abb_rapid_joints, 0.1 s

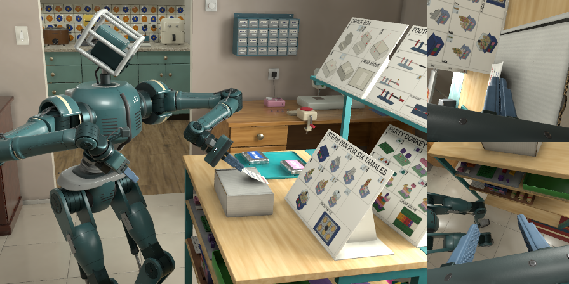R joints 84 70 -72 109 -53 78 -46, 405 -208 189, -5 67 -74, 99 -5 -11, 62. L joints 95 40 -104 121 -147 97 33, 523 200 132, 76 35 -54, -37 -45 -81, 0. Torso joints 361. Base. Camera 1499 -1056 739, -63 71 -31, 75 67 2
T_ROB_R: MoveAbsJ [84.1,69.9,-72.2,108.5,-53.4,78.0,-46.3], vmax, fine, tool0;
T_ROB_R: g_MoveTo 61.7;
T_ROB_L: MoveAbsJ [94.7,40.2,-103.5,121.5,-147.0,97.2,32.8], vmax, fine, tool0;
T_ROB_L: g_MoveTo 0.1;
Set_torso [360.8];
Set_base [0.0,0.0,0.0];

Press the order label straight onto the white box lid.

T_ROB_R: MoveAbsJ [84.4,69.8,-72.1,108.4,-53.3,78.3,-46.0], vmax, fine, tool0;
T_ROB_L: MoveAbsJ [98.4,40.1,-102.3,122.1,-142.8,98.2,31.4], vmax, fine, tool0;
T_ROB_L: g_MoveTo 0.0;
Set_torso [358.3];
Set_base [0.0,-0.1,0.0];
